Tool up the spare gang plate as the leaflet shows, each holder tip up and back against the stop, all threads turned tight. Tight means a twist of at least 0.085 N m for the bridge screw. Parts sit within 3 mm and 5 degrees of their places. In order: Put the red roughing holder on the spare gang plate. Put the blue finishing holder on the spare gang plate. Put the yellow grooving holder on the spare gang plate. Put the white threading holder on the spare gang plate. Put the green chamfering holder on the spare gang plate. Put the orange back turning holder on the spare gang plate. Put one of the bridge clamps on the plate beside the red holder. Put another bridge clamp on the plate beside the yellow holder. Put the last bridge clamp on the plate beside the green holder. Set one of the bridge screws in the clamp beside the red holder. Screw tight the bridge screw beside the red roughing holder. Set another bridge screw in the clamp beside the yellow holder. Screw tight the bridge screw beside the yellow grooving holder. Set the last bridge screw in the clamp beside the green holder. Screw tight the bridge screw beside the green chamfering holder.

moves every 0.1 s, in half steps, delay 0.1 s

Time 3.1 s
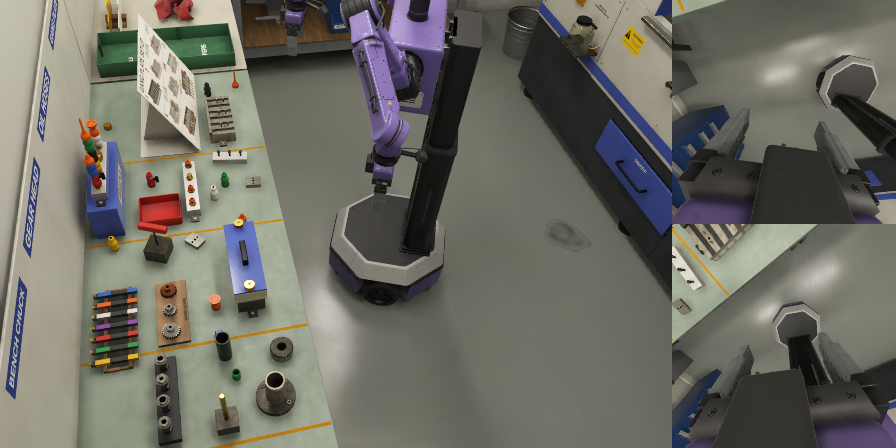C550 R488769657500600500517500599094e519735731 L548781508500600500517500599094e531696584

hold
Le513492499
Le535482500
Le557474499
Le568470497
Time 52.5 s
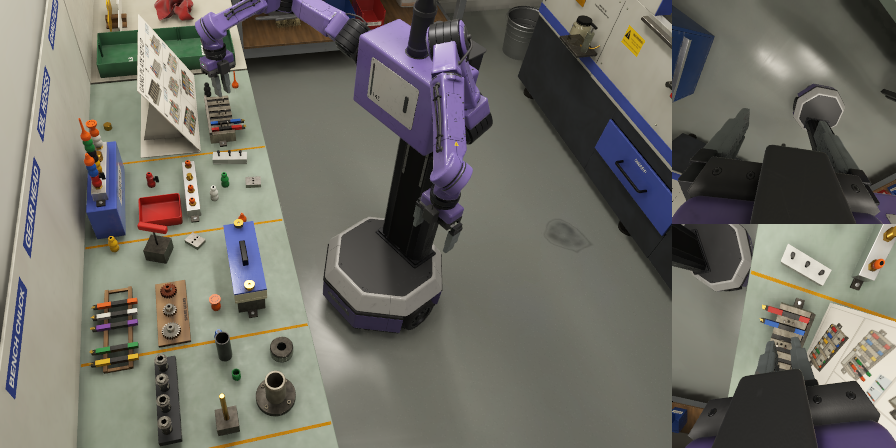C550 R429797629507599491419500442021e478750700 L580781474500600500437500578094e581693551

R424480477516630504500
R424488477515620503500
R430494479513606502500
R450496485508572502500
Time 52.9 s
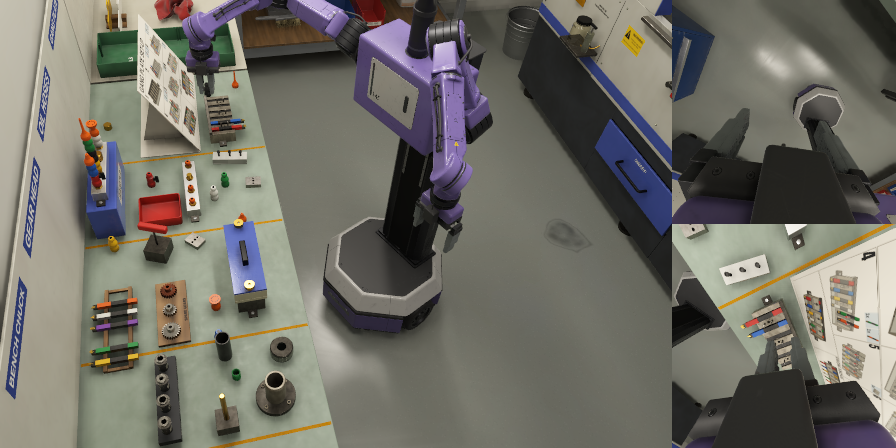C550 R417794626501600498400501507021e473741691 L579781474500600500437500578094e581692551

hold
hold
R498500501
R500500500500502500500
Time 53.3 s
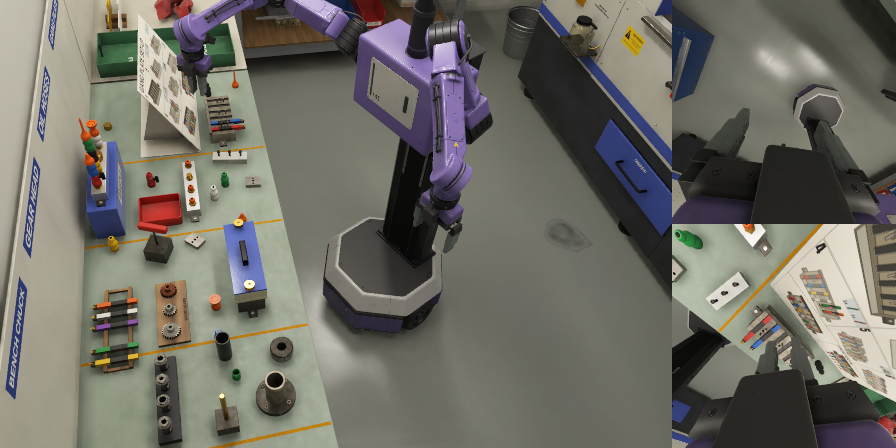C550 R412794624500600500405500531021e471736685 L579781474500600500437500578094e581692551

hold
hold
R500500500
B502500502
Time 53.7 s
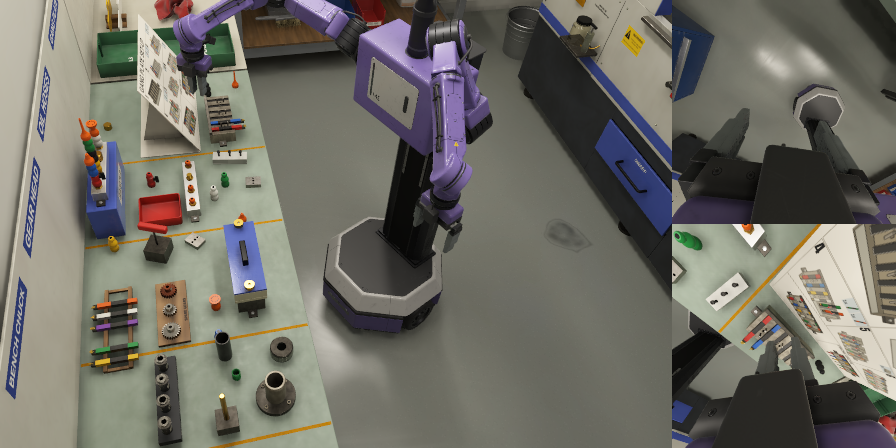C550 R412794624500600500405500531021e471736684 L579781474500600500437500578094e581692551

B509500509
B519500519
B529501530
R494504490 L495506491 B538501539
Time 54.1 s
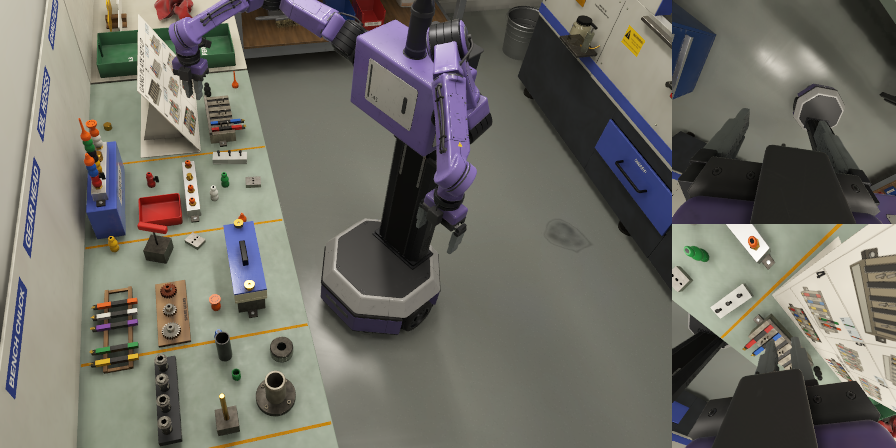C550 R409793615499600500404500528021e466736679 L582781472500600500434500575094e580692549

L498504492 B547502546
R499502494 B554502553
R501500495500498500500 L503500498 B560503561
B565504566
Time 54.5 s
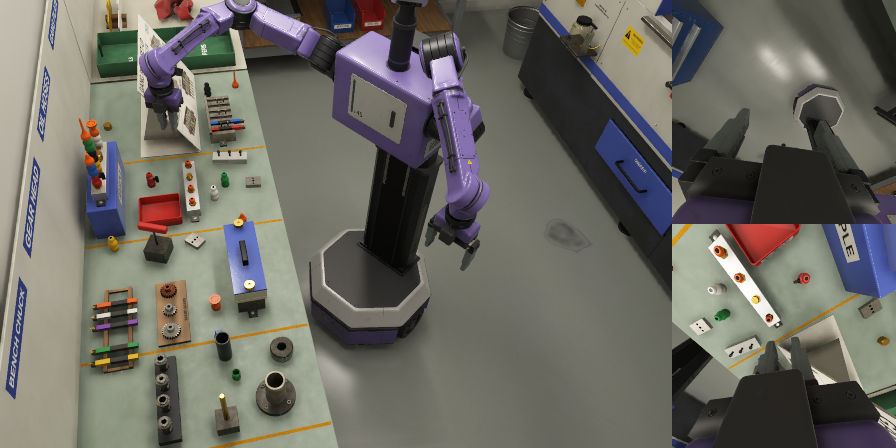C550 R395794575500600500401500514021e445736649 L587781458500600500424500565094e575692536

B568504570
B570505571
B570505572
B569505570
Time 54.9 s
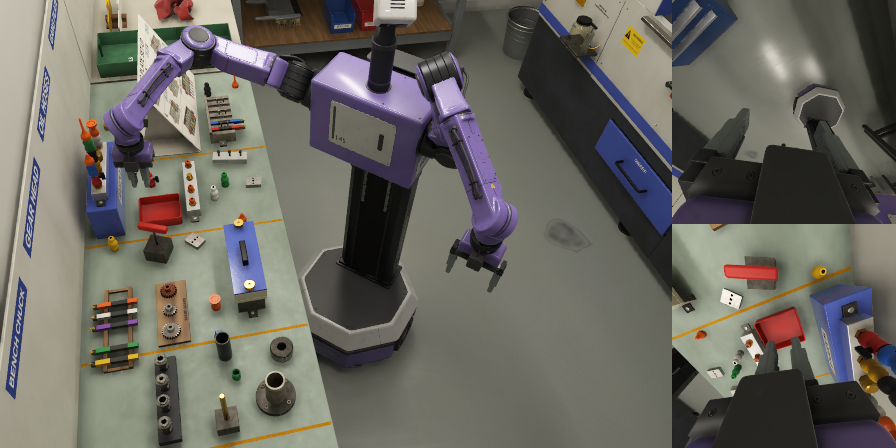C550 R388794515500600500400500492021e422736600 L600781441500600500412500548094e572692515

B566504566
B562504562
B557504557
B550503551
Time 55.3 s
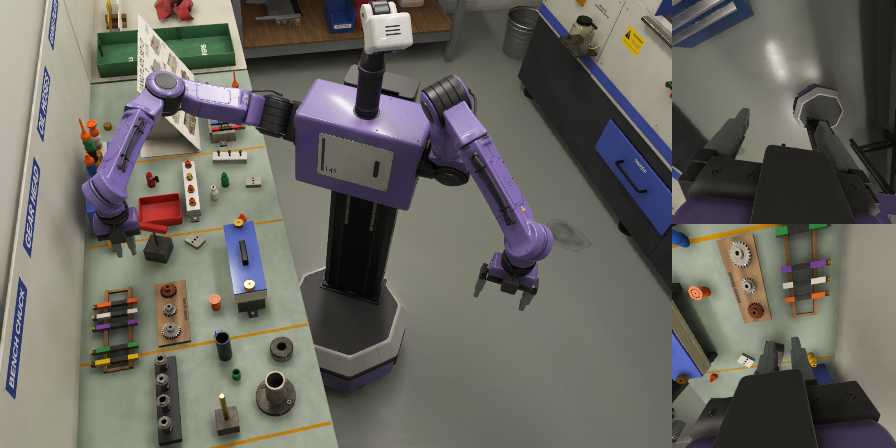C550 R392794459500600500404500472021e408736548 L615781428500600500405500530094e573692495

B542502541
L500498504 B533502532
R498496508 B524501524
B514501514
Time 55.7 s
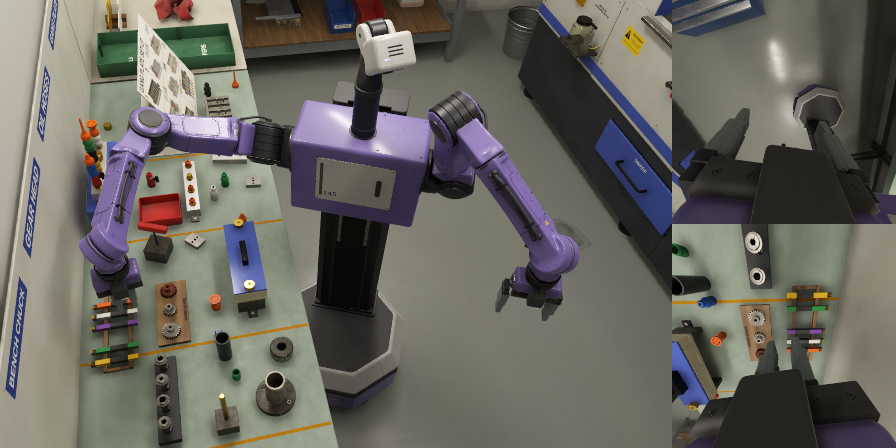C550 R400794425500600500408500461021e405736512 L625782421500600500402500518094e575692481

R496498509 L498498504
hold
hold
R501498502500502500500
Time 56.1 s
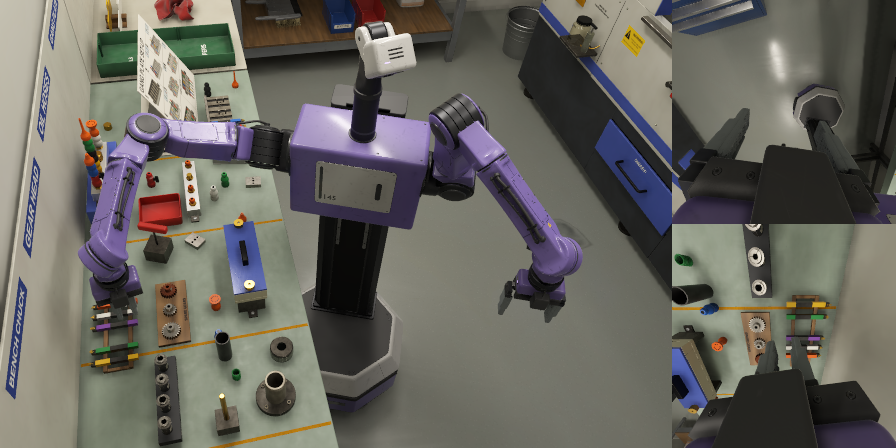C550 R400794423500600500408500460021e405736507 L625781420500600500401500517094e576692479

hold
hold
hold
hold
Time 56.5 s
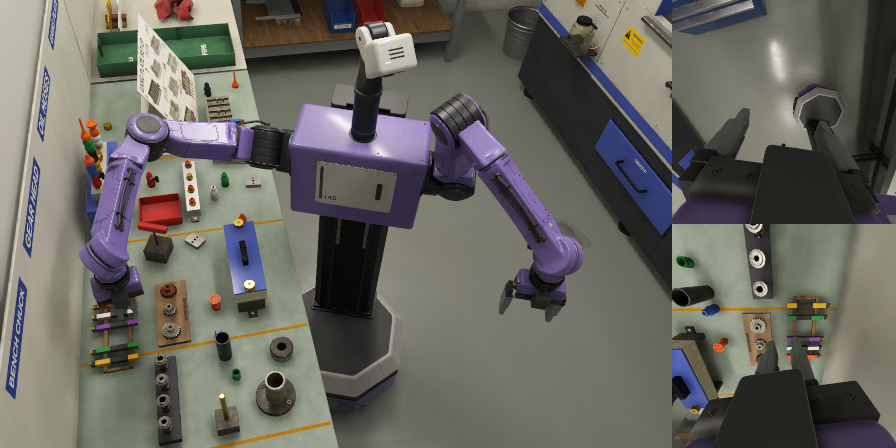C550 R401794422500600500408500460021e405736506 L626781420500600500401500517094e576692479

hold
hold
hold
R484502488495530499505 B500500500
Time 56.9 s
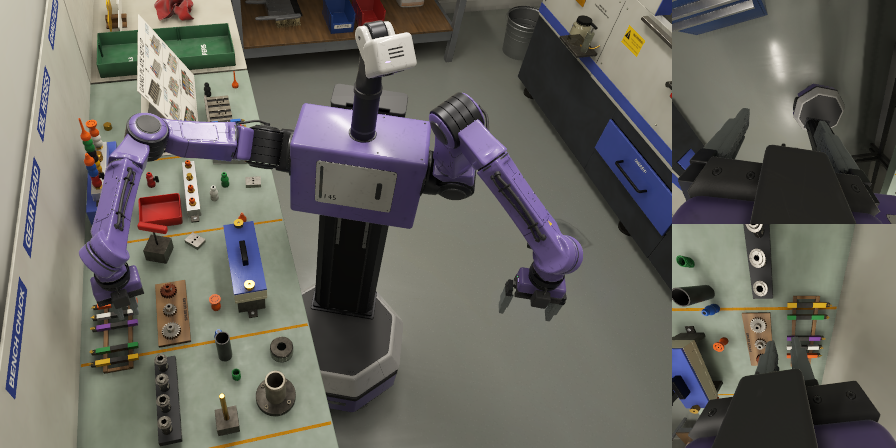C550 R401794422500600500408500460021e405736506 L626781421500600500401500517094e576692479

R466504478492564498500
R449510468486598499500
R441520463481620499500e505496488
R441532463479630503500e505496488
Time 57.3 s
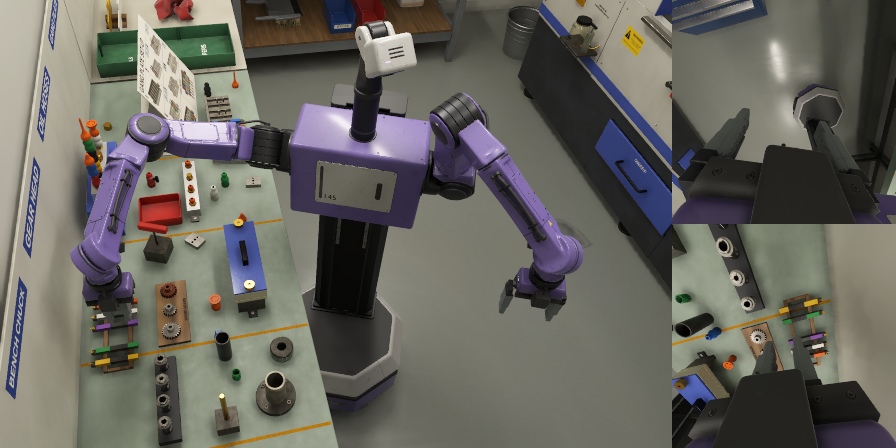C550 R396795419500600495400500494026e406735505 L626781421500600500401500517094e576692479

R443542466479636508500e505498485
R451554471481636511500e510494478
R456566477482636513500e517490465
R466580485486632515500e523490452
